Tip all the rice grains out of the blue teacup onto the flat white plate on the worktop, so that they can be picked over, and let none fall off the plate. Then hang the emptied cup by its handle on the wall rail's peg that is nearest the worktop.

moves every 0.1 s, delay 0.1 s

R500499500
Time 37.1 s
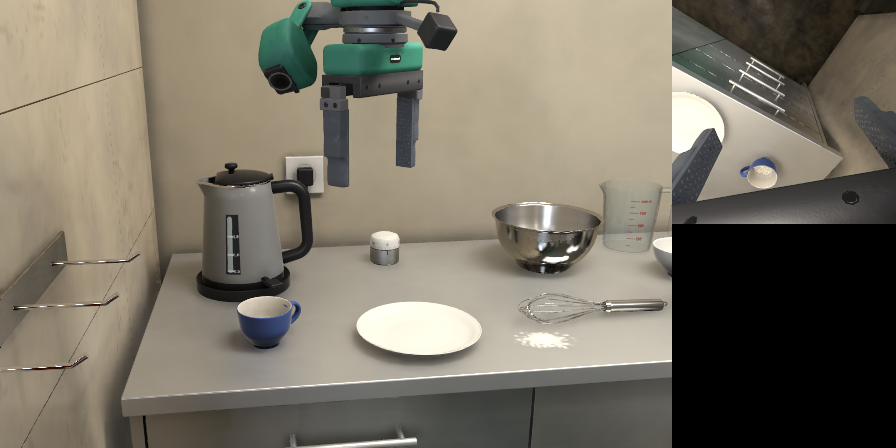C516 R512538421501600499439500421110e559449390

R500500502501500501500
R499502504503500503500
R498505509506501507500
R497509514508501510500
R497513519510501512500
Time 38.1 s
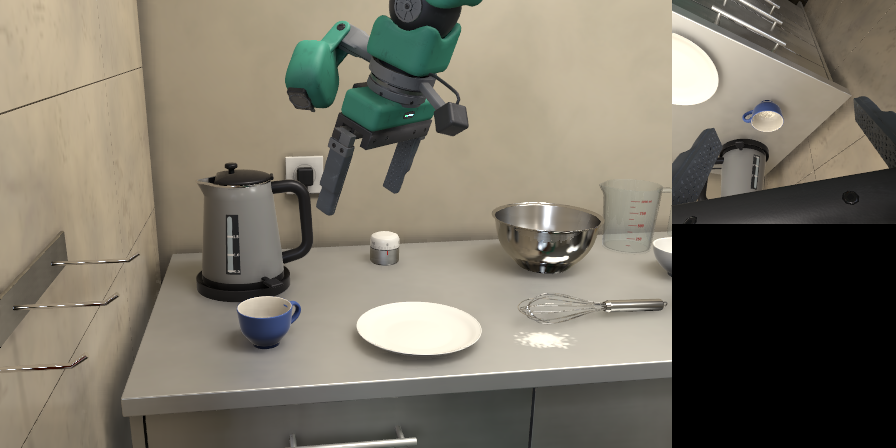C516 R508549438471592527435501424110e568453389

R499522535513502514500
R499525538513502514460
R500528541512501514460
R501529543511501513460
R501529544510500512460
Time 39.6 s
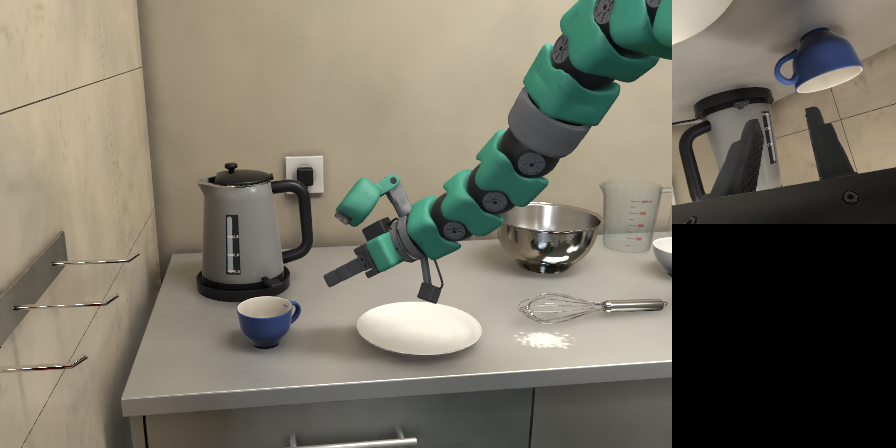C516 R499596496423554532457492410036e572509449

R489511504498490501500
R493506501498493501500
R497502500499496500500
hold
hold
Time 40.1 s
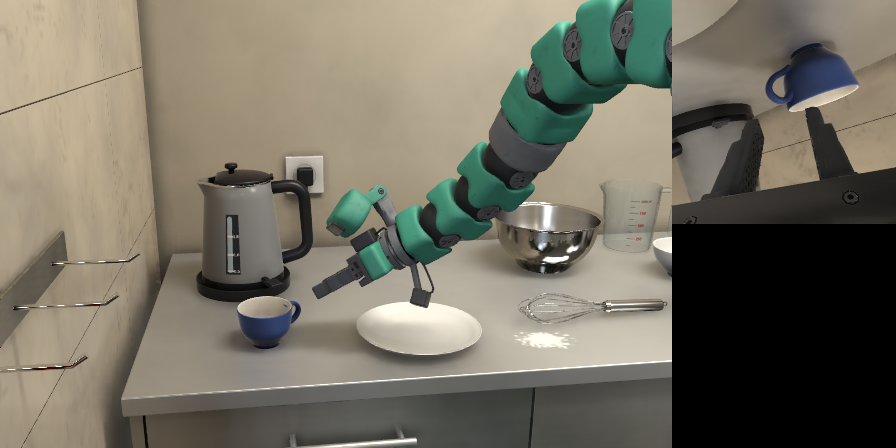C516 R495600497419555521468489406036e569514453

hold
hold
hold
hold
R501497499
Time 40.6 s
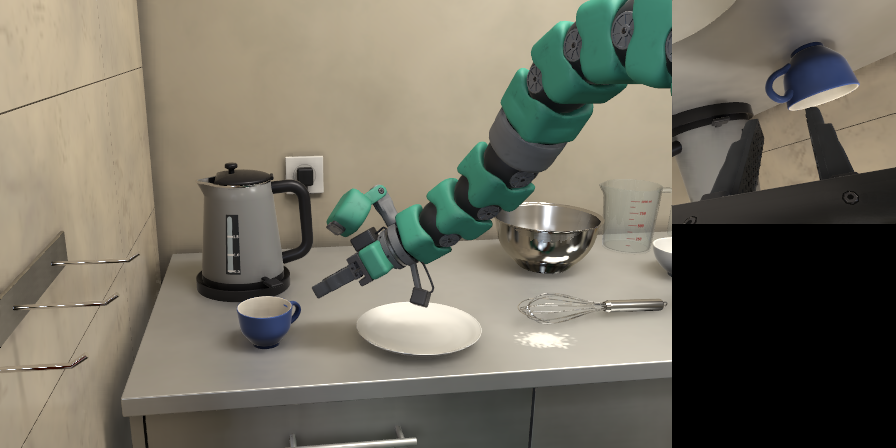C516 R495600497419555521467489406036e569514453

hold
hold
hold
R493499501
R485500503
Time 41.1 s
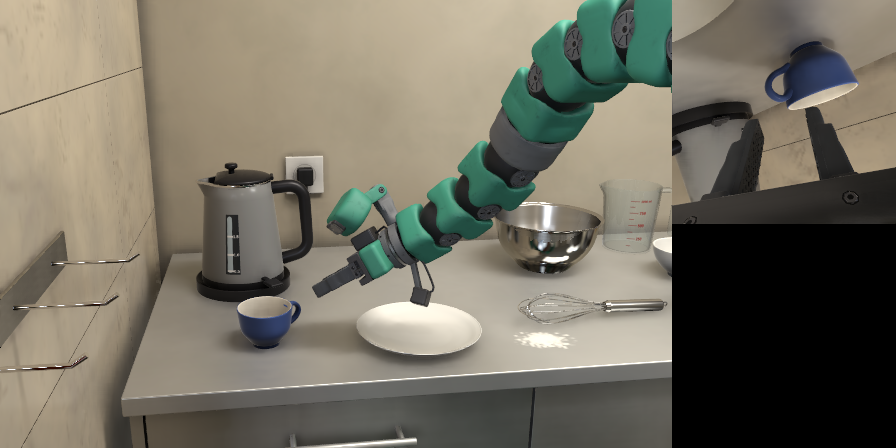C516 R494600498419555521468489406036e569514453

R474505507
R467510508
R466514507
R471513508
R479512505
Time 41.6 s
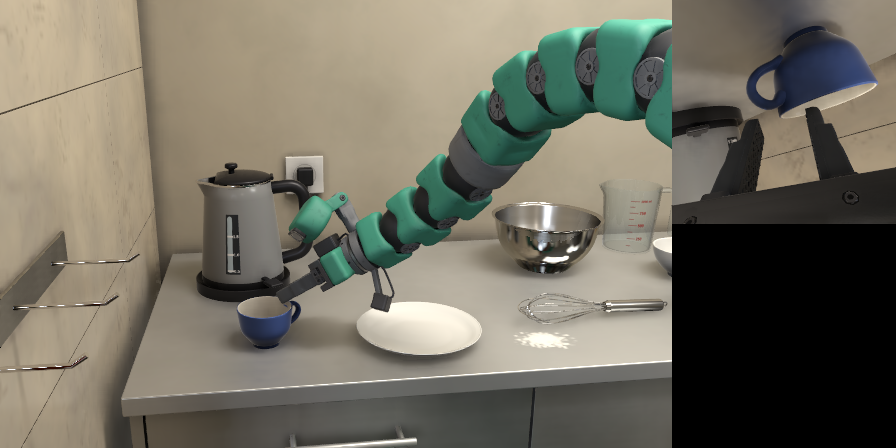C516 R478605501419555521468488406036e556524454

R486510504
R492505502
R495502501
hold
R500500499
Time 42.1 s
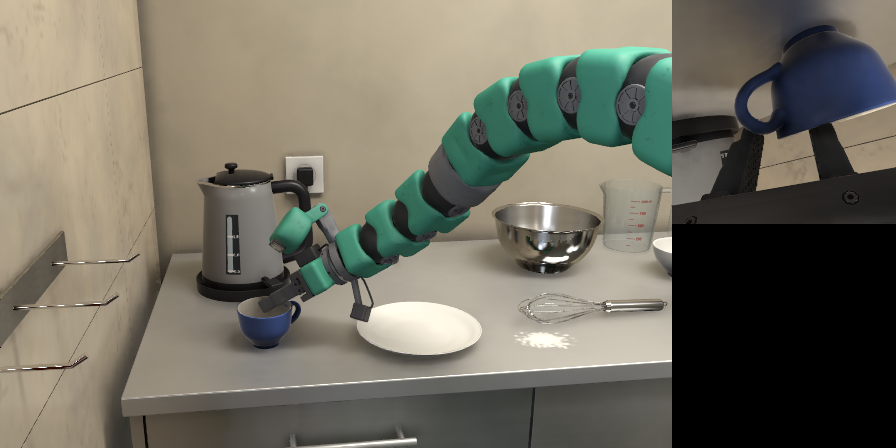C516 R473609503419555521468489406036e553529455

hold
hold
R500498500500499500464
hold
hold
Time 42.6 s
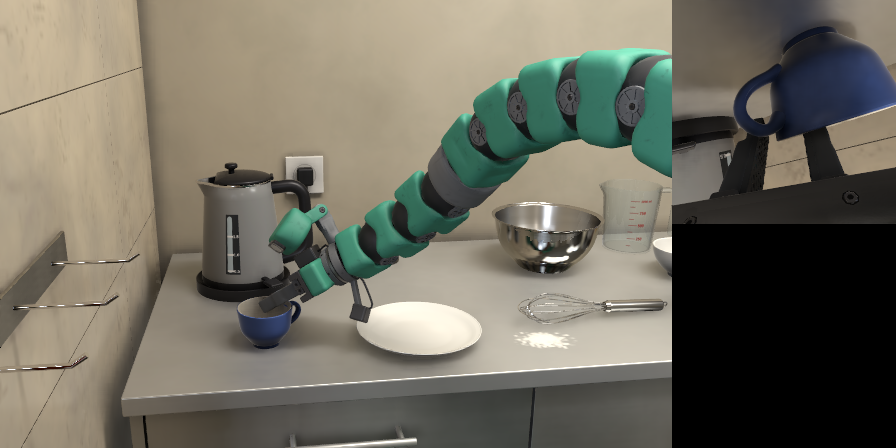C516 R473609503419555521468489406013e553529455

R501499499
R501498499
R501495499
R503490499500501500500
R509482500500502500500
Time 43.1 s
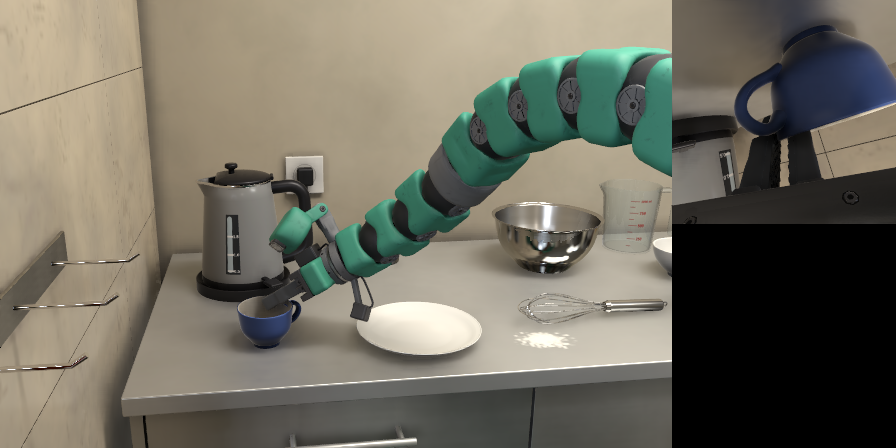C516 R473608503419555521468489406008e553529455

R517475501501503500500
R531472504501506500500
R543475507502508499500
R550478511504509497500
R553485511505509495500
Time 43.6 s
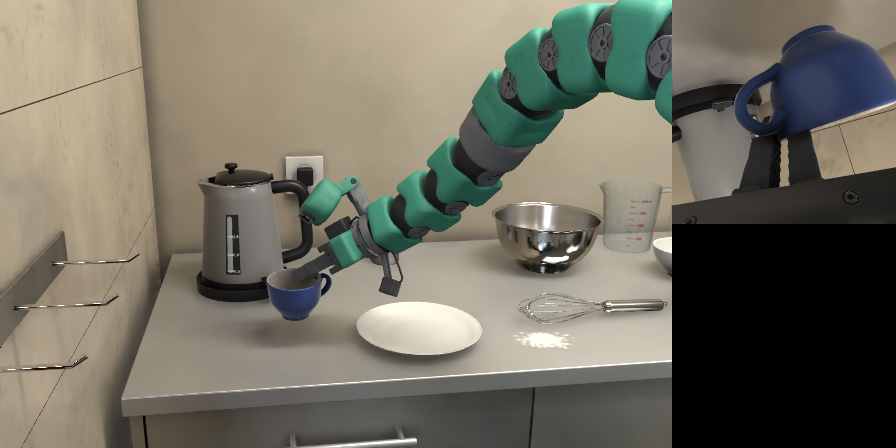C516 R488596506422554531459492409008e561515452

R556490511506508494500
R556492511508506493500
R555495511510503491500e542490499
R553497511512501489500e542494499
R549499510513499488500e537497498
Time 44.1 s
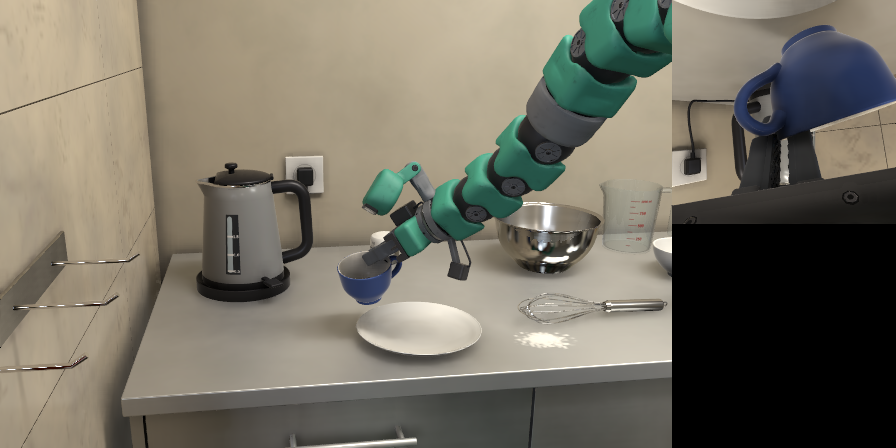C516 R520592513435557549450516415008e586505451

R543501507513497488500e531500499
R536502506513496488500
R531500506513495488500
R524500505511494488500
R519500503509495490500
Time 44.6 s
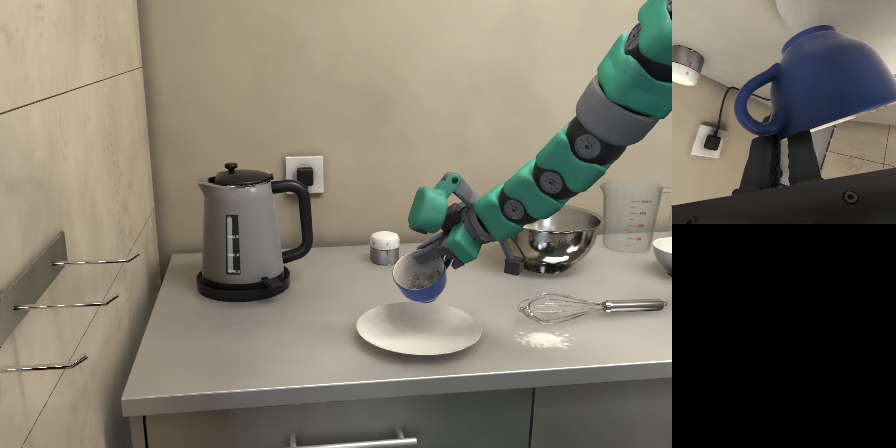C516 R537593517442557558462544419008e597505450

R512500501507496493500
R507499500504497496500
R503499500502499498500
hold
hold
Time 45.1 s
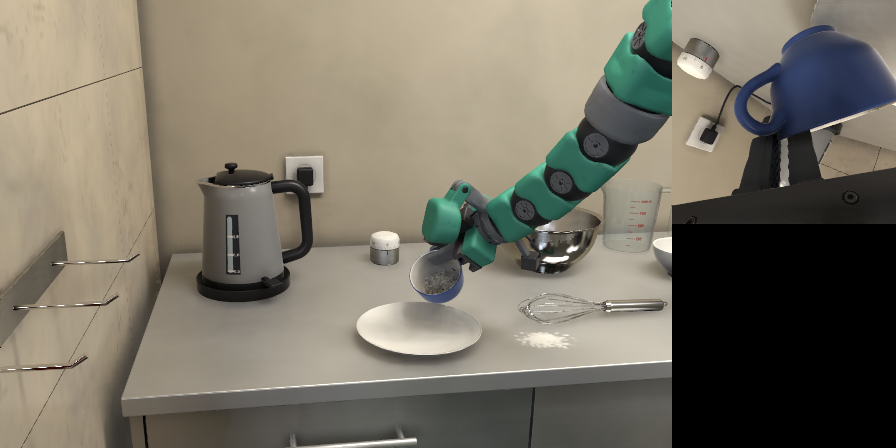C516 R542594518444557560472555421008e599505450

hold
hold
hold
R499498499501498499500
R497499498503496497500
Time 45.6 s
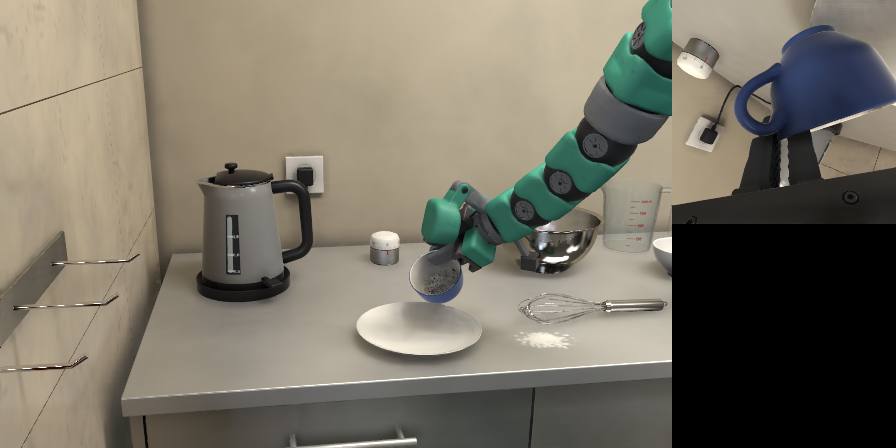C516 R542594518444557560473555421008e598505450

R494499497506493494500
R491500496508490491500
R490501494510489490500
R490501493510488490500
R490502492510488490500
